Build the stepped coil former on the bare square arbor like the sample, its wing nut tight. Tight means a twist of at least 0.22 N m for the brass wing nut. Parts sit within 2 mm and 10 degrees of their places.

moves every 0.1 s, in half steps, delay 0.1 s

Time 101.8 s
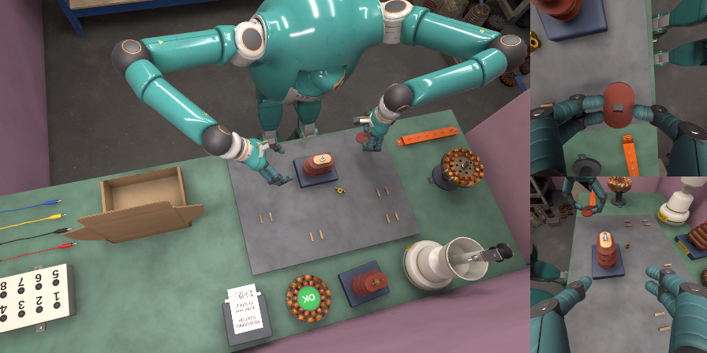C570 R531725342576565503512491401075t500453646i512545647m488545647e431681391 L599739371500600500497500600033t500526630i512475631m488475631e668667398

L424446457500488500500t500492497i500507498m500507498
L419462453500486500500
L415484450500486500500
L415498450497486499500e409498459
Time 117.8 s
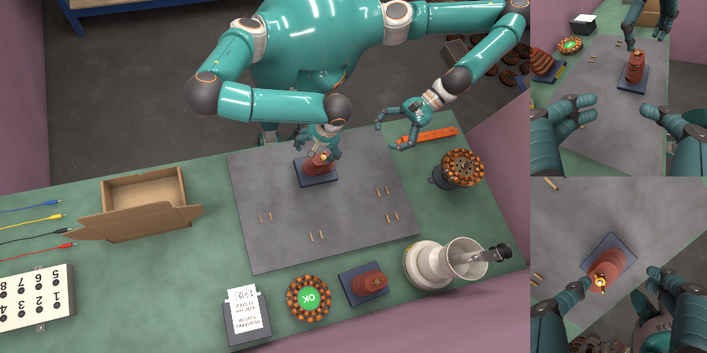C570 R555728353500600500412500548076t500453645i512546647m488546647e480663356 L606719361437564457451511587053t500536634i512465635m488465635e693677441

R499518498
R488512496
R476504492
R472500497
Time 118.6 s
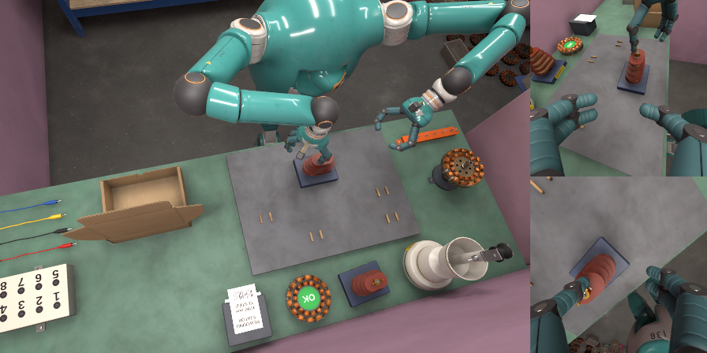C570 R548731354500600500412500548079t500450645i512546647m488546647e474666357 L606719361437564457452511587053t500536634i512465635m488465635e693677441

R501500531t500504501
R511500528t500505500e514488500
R521500525
R527500516t500503500
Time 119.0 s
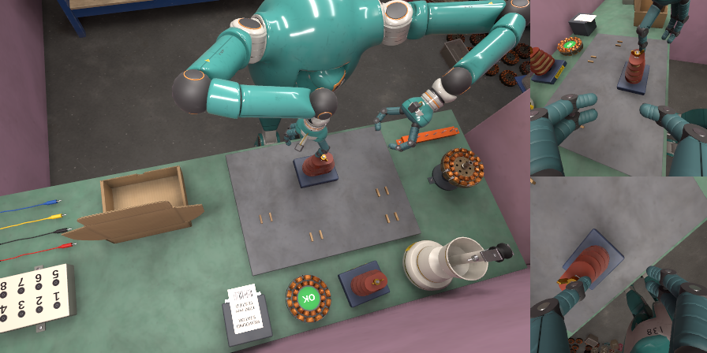C570 R548731360500600499413500548075t500454646i512546647m488546647e473664358 L606719361437564457452511587053t500536634i512465635m488465635e693677441

R530502506
R532500494t500499500
R531500485t500497500
R522500476t500494500
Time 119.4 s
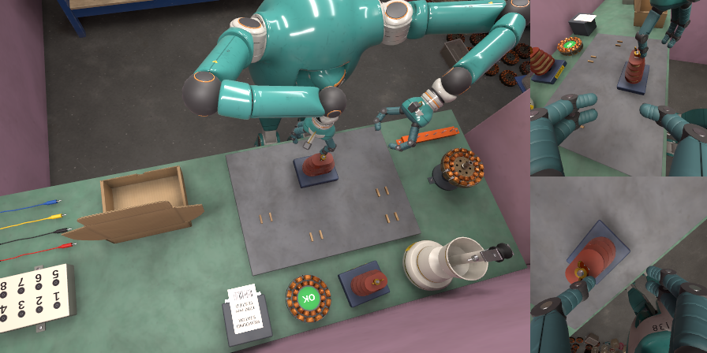C570 R554731361499600500412500548069t500460646i512546647m488546647e479663356 L606719361437564457451511587053t500536634i512465635m488465635e693676441

R512500468t500491500
R500500464t500490500
R489502464t500492500
R480502473t500495500
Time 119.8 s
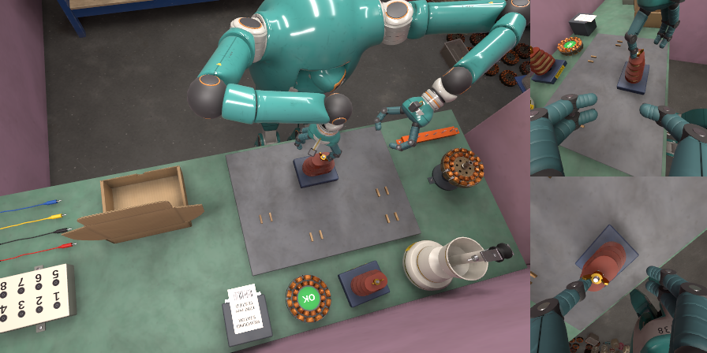C570 R556731356500600500412500547077t500452646i512546647m488546647e481664355 L606719361437564457451511587053t500536634i512465635m488465635e693676441

R474500481
R471500493
R472500504t500503500
R474500515t500505500
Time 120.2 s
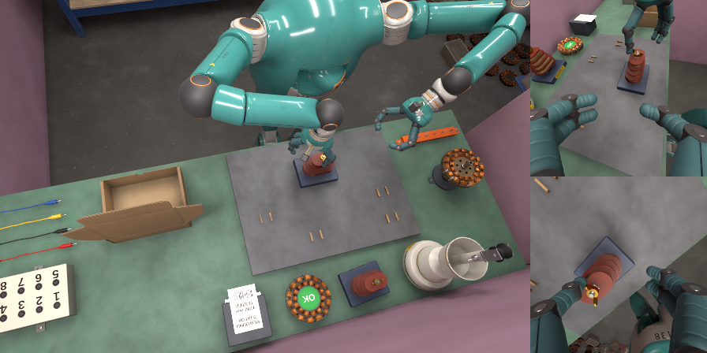C570 R550732352500600500412500548083t500446645i512546647m488546647e477666356 L606719361437564457451511587053t500536634i512465635m488465635e693676441

R479500523t500506500
R490500528t500507500e492488510
R501500531t500507500
R511500528t500507500
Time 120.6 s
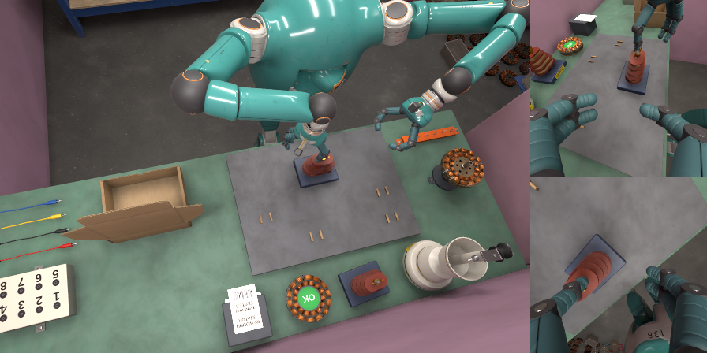C570 R547732357500600499413500548080t500449645i512546647m488546647e473665358 L606719361437564457451511587053t500536634i512465635m488465635e693676441

R520500527t500505500
R526500519
R532500508
R533500495t500499500
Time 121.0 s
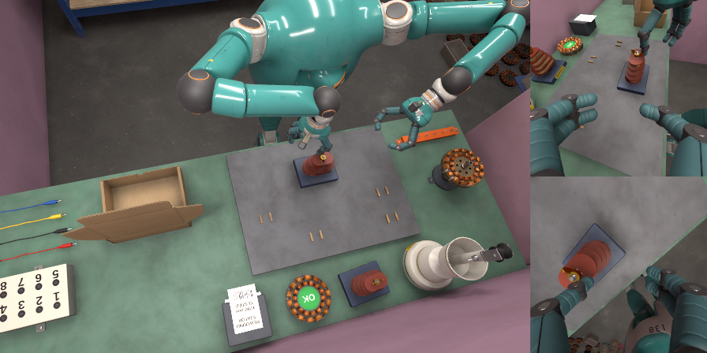C570 R550732361499600500413500549072t500457645i512546647m488546647e476663358 L606719361437564457452511587053t500536634i512465635m488465635e693677441

R529500486t500497500
R523500477t500495500
R515500469t500491500
R504500462t500489500
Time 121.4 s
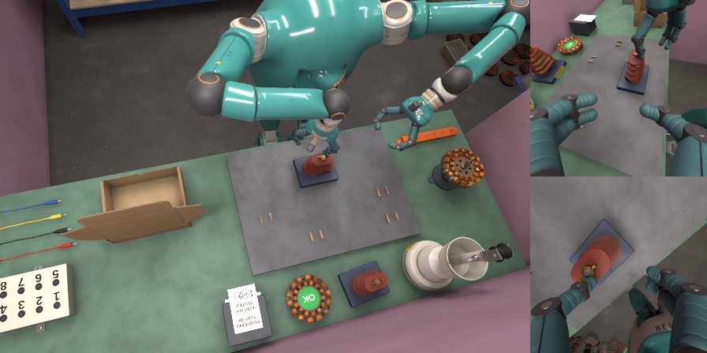C570 R556732359500600500412499548068t500461645i512546647m488546647e481664356 L606719362437564457451511587053t500536634i512465635m488465635e693677441

R491502461t500489500
R479502471
R474500481
R472500494
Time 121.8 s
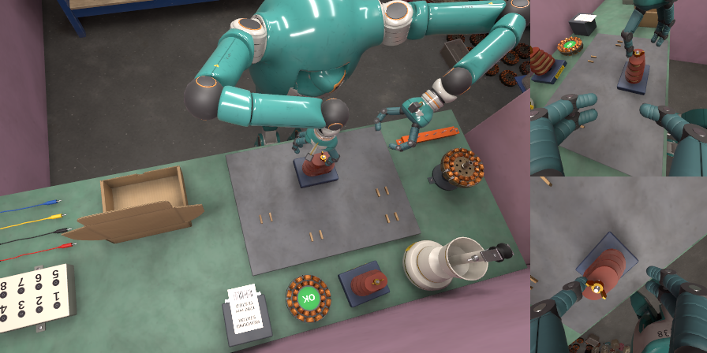C570 R553732353500600500412500548082t500447645i512546647m488546647e480665355 L606719361437564457452511587053t500536634i512465635m488465635e693677441

R472500504t500503501
R474500515t500505501
R481500522t500507501
R490500528t500507500
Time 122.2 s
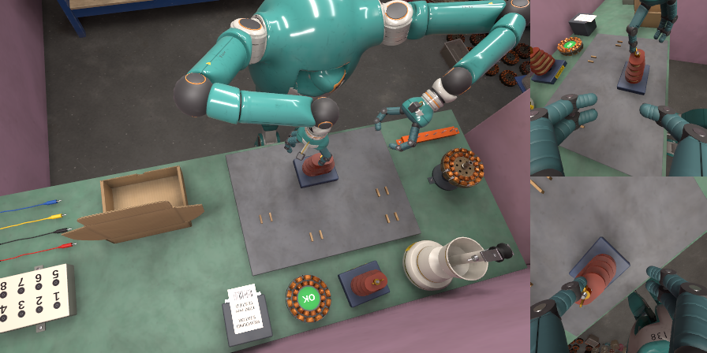C570 R548732354500600500412500548082t500447645i512546647m488546647e474666357 L606719361437564457452511587053t500536634i512465635m488465635e693677441

R498500530t500507500e500486507
R509500528t500508500e511486502
R520500527
R526500519t500503500
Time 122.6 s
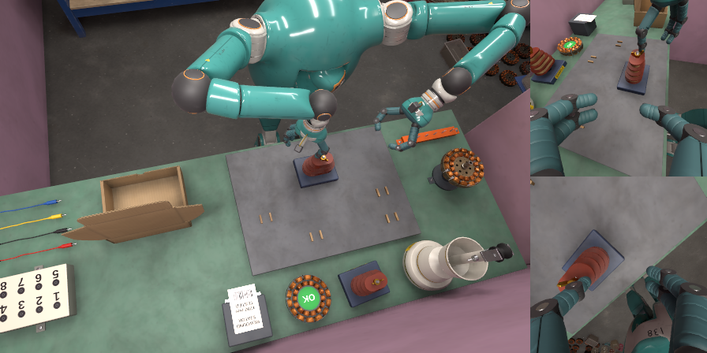C570 R548732360500600499413500549075t500454645i512546647m488546647e473664358 L606719361437564457452511587053t500536634i512465635m488465635e693677441

R533500510
R532500498t500498500
R530500487t500496500
R523500477t500494500
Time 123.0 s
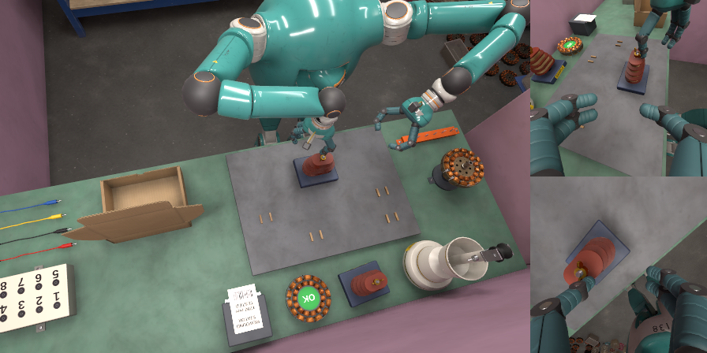C570 R553732361499600500412500548070t500459645i512546647m488546647e479663356 L606719361437564457451511587053t500536634i512465635m488465635e693676441

R515500469t500491500
R505500463t500490500
R492502462t500491500
R481502472
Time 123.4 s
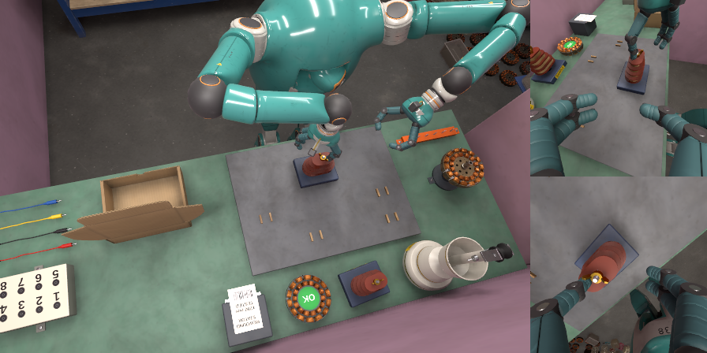C570 R556732356500600500412500547077t500452645i512546647m488546647e482664355 L606719361437564457451511587053t500536634i512465635m488465635e693676441

R474500481
R471500493t500501500
R472500504t500503500
R474500515t500505500
